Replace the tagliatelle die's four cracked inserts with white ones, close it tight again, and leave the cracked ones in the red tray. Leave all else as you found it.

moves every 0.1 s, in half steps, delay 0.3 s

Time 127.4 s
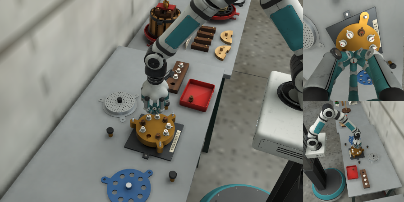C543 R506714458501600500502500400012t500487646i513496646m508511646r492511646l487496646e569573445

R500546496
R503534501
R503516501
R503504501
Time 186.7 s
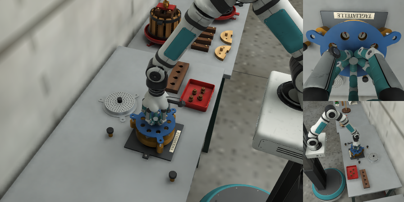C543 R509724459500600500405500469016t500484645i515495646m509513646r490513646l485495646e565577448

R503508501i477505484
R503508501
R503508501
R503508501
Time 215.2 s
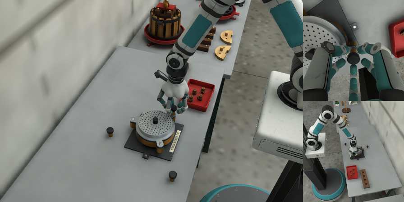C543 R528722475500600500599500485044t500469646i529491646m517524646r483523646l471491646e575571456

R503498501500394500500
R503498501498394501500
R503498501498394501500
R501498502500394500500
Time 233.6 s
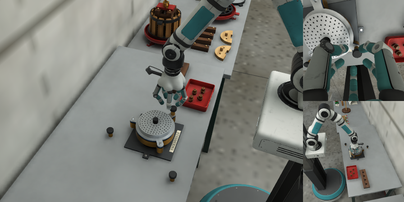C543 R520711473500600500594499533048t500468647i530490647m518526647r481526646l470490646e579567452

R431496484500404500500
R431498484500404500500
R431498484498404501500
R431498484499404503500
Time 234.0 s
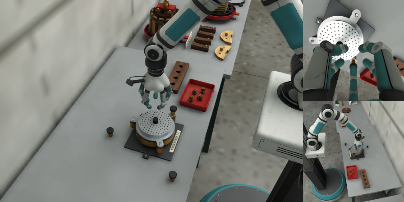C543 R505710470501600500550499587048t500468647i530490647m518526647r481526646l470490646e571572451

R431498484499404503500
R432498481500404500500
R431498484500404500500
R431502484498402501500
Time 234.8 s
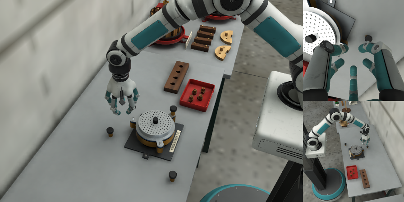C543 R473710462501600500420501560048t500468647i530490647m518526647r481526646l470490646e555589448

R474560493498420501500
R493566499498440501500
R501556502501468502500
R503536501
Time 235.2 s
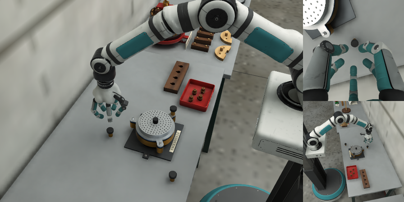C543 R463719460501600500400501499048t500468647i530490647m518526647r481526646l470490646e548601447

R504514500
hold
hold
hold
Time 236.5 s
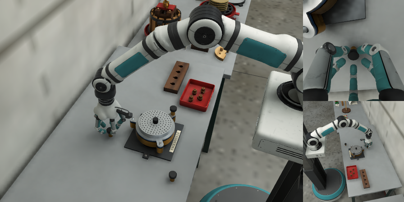C543 R462738460500600500401500485033t500476647i523493647m514520647r485520647l477493647e543613448

R503498501t500512494i484505491m490486491r510486491l517505491
Rt500518489i475508483m484478482r516479483l526508483
Rt500520488i474508482m483477481r517478482l527509481
hold
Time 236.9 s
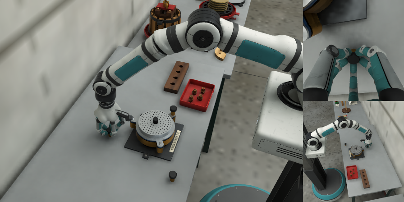C543 R462740460500600500401500485025t500480646i519494646m512517646r488517646l480494646e542614448

R503496501i475508483r516479483l526508482
R504494503
hold
hold
hold
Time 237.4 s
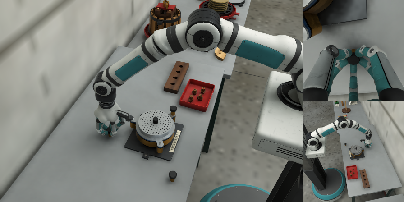C543 R463740460500600500401500485024t500481646i519494645m512516646r488516645l481494646e542614448

R503482501500496500500
R503464501500486500500
R503444501500456500500
R504432500500424500500
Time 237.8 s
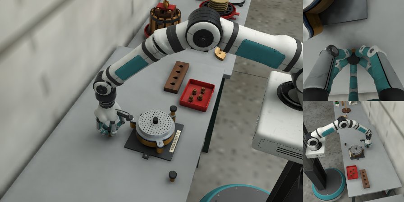C543 R463739460500600500401500484024t500481646i519494645m512516646r488516645l481494646e543613448

R507426501500406500500
R511428503500400500500
R515430508499398498500
R523432509499398498500
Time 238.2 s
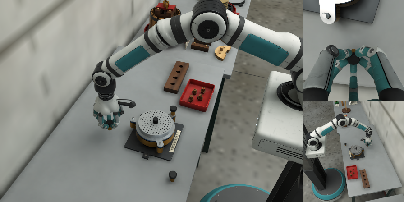C543 R463726460500600501420500439024t500481646i519494645m512516646r488516645l481494646e546604447

R532436510500398500500
R543444514500398500500
R552464518500398500500
R560484520500400500500
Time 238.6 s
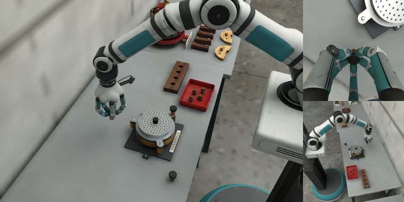C543 R467712461500600500484500401024t500481646i519494645m512516646r488516645l481494646e552593448

R563498521499402498500
R563506521500404500500
R549524517500414500500
R531542508500428500500r515479484
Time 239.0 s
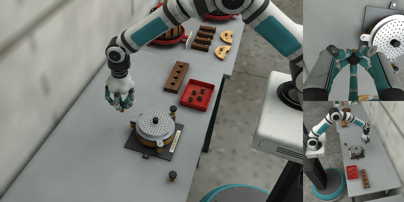C543 R479707465500600500555500416024t500481646i519494645m512516646r488516645l481494646e560583449

R513546504501456497500
R506536503502482499500
R504518503
hold
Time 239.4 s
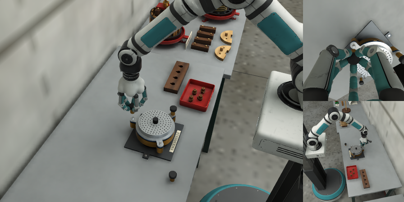C543 R486715467501600500589499454024t500481646i519494645m512516646r488516645l481494646e560584451

R503498501
hold
hold
R503498501498500501500
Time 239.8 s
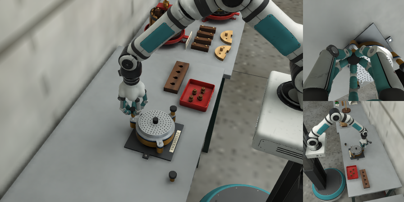C543 R486718468500600500590500456024t500481646i519494645m512516646r488516645l481494646e559585451

hold
R503500501
R503504501
R503508501
R503508501
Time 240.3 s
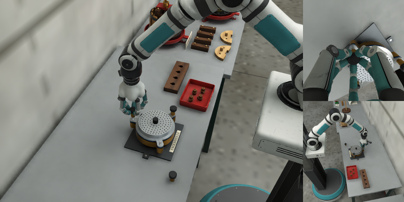C543 R486718468500600500590500456024t500481646i519494645m512516646r488516645l481494646e559585451

R503508501
R503510501
R503510501
R503510501
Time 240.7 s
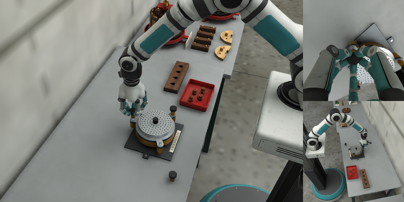C543 R486720468500600500590500456024t500481646i519494645m512516646r488516645l481494646e558586451

hold
R503498501
hold
hold
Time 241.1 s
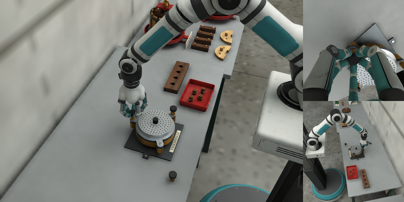C543 R486722468500600500590500456024t500481645i519494645m512516646r488516645l481494645e557587451

hold
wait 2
R503498501500506500500
R503498501500544500500
R503498501500584500500
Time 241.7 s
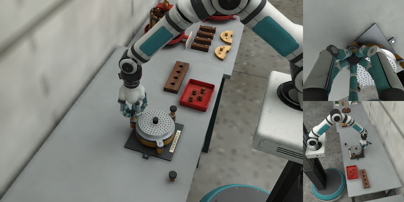C543 R486721468500600500590500456024t500481645i519494645m512516646r488516645l481494645e557587451

R503498501500602500500
R503498501500606500500
R503498501500608500500
R503500501500606500500
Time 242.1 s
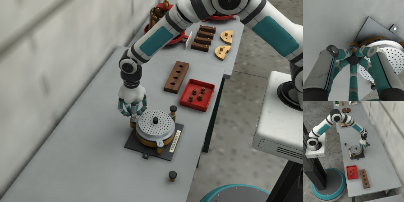C543 R486722468500600500557500418024t500481645i519494645m512516646r488516645l481494645e557587451

R503500501500606500500
R503498501500606500500
R503500501500608500500
R503500501498608501500
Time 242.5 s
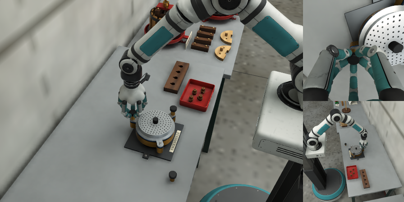C543 R486722468500600500482500402024t500481645i519494645m512516646r488516645l481494645e557587451

R503500501498606501500
R503500501500606500500
R503500501500606500500
R503500501500606500500
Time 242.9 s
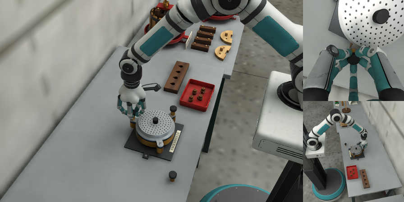C543 R486722468500600500417500444024t500481645i519494645m512516646r488516645l481494645e557587451

R503500501500608500500
R503500501500608500500
R503500501498606501500
R503500501499606503500
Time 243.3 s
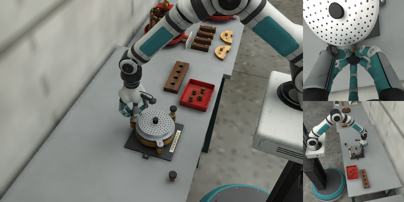C543 R486722467500600500402500520024t500481645i519494645m512516646r488516645l481494645e557587451

R503500501501606502500
R503500501500606500500
R503500501500608500500
R503500501500608500500
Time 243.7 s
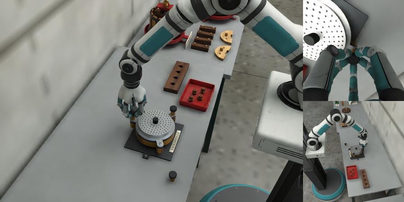C543 R486722467500600500445500583024t500481645i519494645m512516646r488516645l481494645e557587451

R503500501500606500500
R504500503500606500500
R504500503500606500500
R503500501501606502500
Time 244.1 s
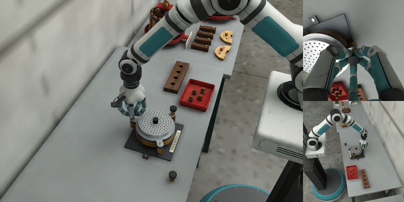C543 R486722467501600500521500598024t500481645i519494645m512516646r488516645l481494645e557587451

R503500501501608502500t500517490i477507486m485479485r513481487l524508485
R503500501500608500500t500508496i489503494m493490494r506491495l511504494
R503500501500606500500t500499500i499500500m499500500r500499500l501500500
R503502501500578500500i501500500m500501500r499500500l500499500
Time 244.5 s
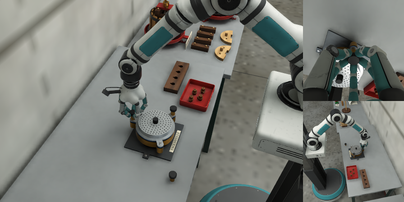C543 R486722467500600500584500554024t500481645i519494645m512516646r488516645l481494645e557587451

R503502501500536500500r499500500l500499500
Rt500500499i500500499m500500499r500500499l500500499
Rt500498499i501500499m501501499r499501499l499500499
R503500501500500500500t500494500i505499500m503505500r497505500l494498500
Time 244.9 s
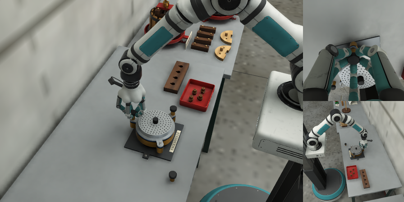C543 R486722467500600500600500501028t500479646i521493646m513518646r487518646l479494646e557587451

R503498501500496500500t500490501i510497501m505508501r494508501l490496501
R503498501500460500500t500492501r495506501l492497501
R503496501500418500500t500496501i505498501m503504501r497503501
R503498501500398500500m501501500l499500500
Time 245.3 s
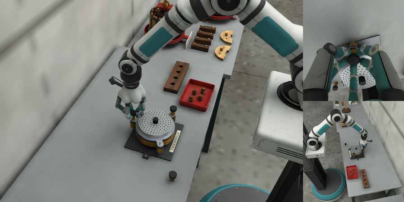C543 R486722467501600500600499502038t500473646i525492646m516521646r485522646l475492646e557588451

R503498501498394501500
R503498501498394501500
R504496503500394500500
R504496503500394500500
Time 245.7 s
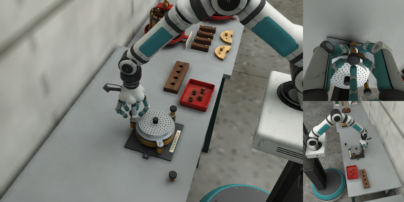C543 R486722467501600500576499565046t500469647i530490646m518525647r482525646l470491646e557587451

R503498501500394500500
R503498501500392500500
R503498501498392501500
R503498501498394501500
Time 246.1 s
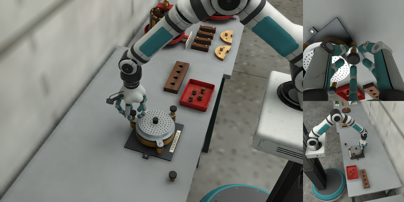C543 R486722468501600500508500600046t500469647i530490646m518525647r482525647l470491646e557587451

R503498501500394500500
R503498501500394500500
R503498501500394500500
R503498501500394500500
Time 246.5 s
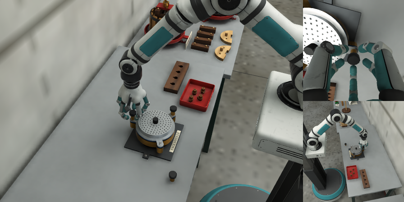C543 R486722467500600500434500575046t500469647i530490646m518525647r482525647l470491646e557587451

R503496501500394500500
R503496501500394500500
R503498501500394500500
R503498501500394500500
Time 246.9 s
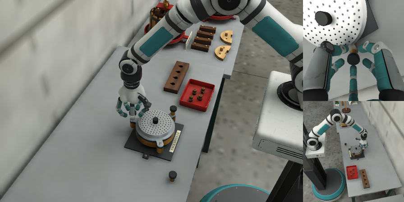C543 R486722467500600500400500507046t500469647i530490646m518525647r482525647l470491646e557587451

R503498501500392500500
R503498501500392500500
R503498501500394500500
R503498501500394500500
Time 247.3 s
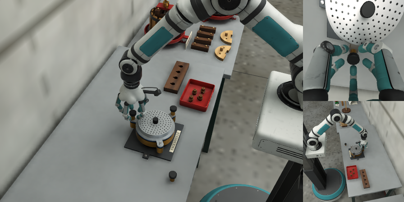C543 R486722467500600500425500433046t500469647i530490646m518525647r482525647l470491646e557587451

R504498503500394500500
R504498503500394500500t500501500
R503498501500394500500t500504500i496501500m498497500r503497500l504501500
R503498501498394501500t500508500i493502500m496494500r505494500l507502500
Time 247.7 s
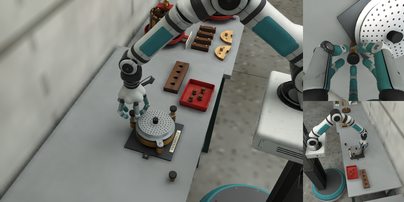C543 R486722467500600500495500400046t500469647i530490646m518525647r482525647l470491646e557587451

R503496501498394501500t500510500i490503500m494491500r506492500l510503500
R503496501500394500500t500505500i495502500m497496500r503496500l505501500
R503498501500418500500t500505500i495502500m497496500r503496500l505501500
R503498501500460500500t500504498i495502498m497496498r503496498l505502498
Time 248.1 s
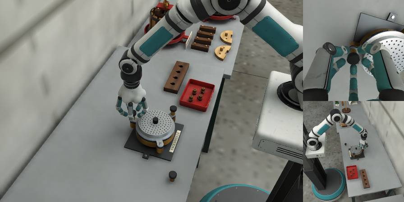C543 R486722467500600499567499426033t500476647i524492647m515520647r485520647l476492647e557587451

R503498501501514502500t500512493i485505491m490487491r510487491l516505491
R503498501501566502500t500519488i476508484m485479483r515479483l525508483
R503496501500596500500t500520488i474508483m483478482r516477482l527508482
R503496501500606500500i475508484l526508483
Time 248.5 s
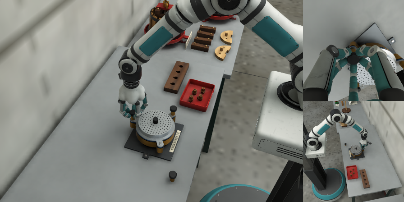C543 R486722467500600500587500450026t500479646i520493646m512516646r488517646l480494646e557587451

R503496501500606500500r515478483
R503494501498606501500l525507483
R503496501498608501500r514478483
R503496501500608500500
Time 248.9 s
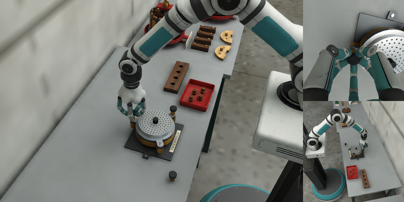C543 R486722467500600500530500405024t500480646i519493645m512515645r489516645l481494645e557587451

R503496501500606500500
R503496501500606500500
R503496501500606500500
R503496501500606500500
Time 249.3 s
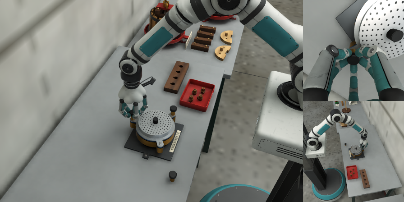C543 R486722467500600500453500412024t500480646i519493645m512515645r489516645l481494645e557587451

R503496501500606500500i476509483
R503496501500606500500
R503494501500608500500
R503494501500608500500
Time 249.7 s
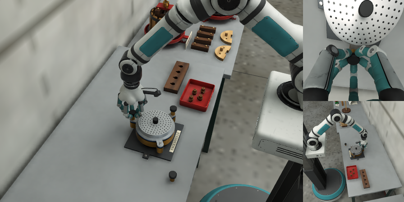C543 R486722467500600500404500471024t500480646i519494645m512516645r489516645l481494645e557587451

R503496501501606502500
R503496501501606502500i476509484m483480483r514477483l526506483
R503494501500606500500
R504496503500606500500
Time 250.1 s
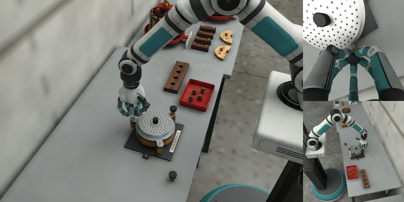C543 R486722467500600500412500548024t500480646i519494645m512516645r489516645l481494645e557587451

R504496503500606500500
R504494500501606502500
R504496500501608502500
R503496501500608500500
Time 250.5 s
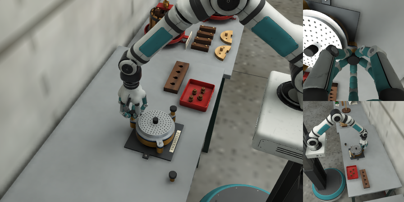C543 R486722467501600500472500596024t500480646i519494645m511516645r488516645l481494645e557587451

R503496501500606500500
R504496500500606500500
R504494500500606500500
R503494501500606500500t500513493i484506491m489486490r510484490l518505490
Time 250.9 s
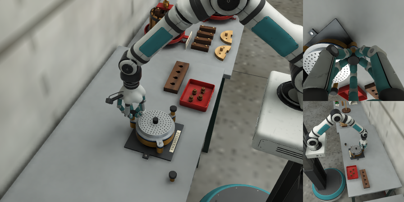C543 R486722468501600500549499587024t500480646i519494645m511516645r488516645l481494645e557587451

R503496501500606500500t500503498i496501498m497496498r502496498l504501498
R504496500501596502500t500499500i501500500m500501500r500501500l499500500
R503496501501560502500
R503496501t500500499m500501500r500500499
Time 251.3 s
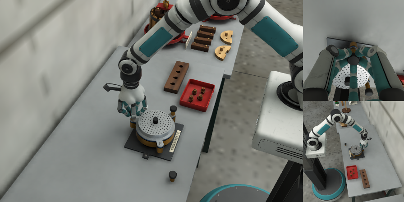C543 R486722468501600500596499527025t500480646i519494645m512516645r488517646l481494646e557587451

Rt500500499i500500499r499500499l500499499
Rt500497499i503500499m501503499r497502499l497498499
Rt500491500i508498500m505507500r494506500l492497500
R503498501500480500500t500491501i509497501m505507500r495506501
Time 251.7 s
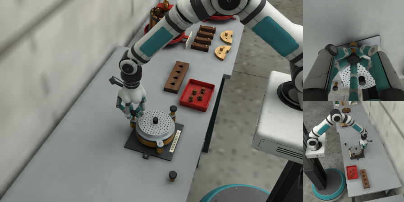C543 R486722467500600500600500501028t500478646i521493646m513518646r488518645l479493646e557587451

R503498501500438500500t500494501i506498501m504505501l494499501
R503498501500406500500
R503498501500396500500i501500501l499500501
R503498501500394500500
